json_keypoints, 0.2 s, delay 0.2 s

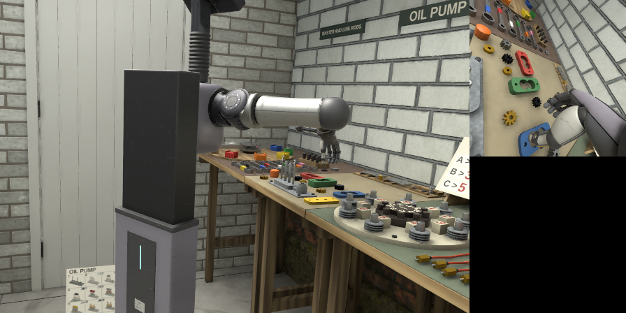R 453 -278 971, 2 -5 -100, 100 4 1, 46, tips 13 10 104, 18 69 106, 3 68 105, -11 69 102. Base. Camera -897 -892 1203, 78 60 -16, 62 -79 6
{"arm": {"points": [451.6, -272.2, 1090.7, 420.4, -279.1, 970.4, 486.5, -276.1, 971.3], "thumb": [12.6, 9.9, 104.5], "index": [17.8, 68.9, 105.7], "middle": [3.4, 68.5, 105.4], "ring": [-10.6, 69.2, 102.4]}, "base": [0.0, 0.0, 0.000]}

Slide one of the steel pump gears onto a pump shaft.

{"arm": {"points": [481.7, -381.5, 1053.3, 448.8, -395.3, 934.1, 514.7, -396.6, 934.2], "thumb": [12.7, 9.9, 104.5], "index": [17.8, 69.1, 105.7], "middle": [3.4, 68.6, 105.3], "ring": [-10.6, 69.4, 102.4]}, "base": [0.1, 0.0, 0.000]}
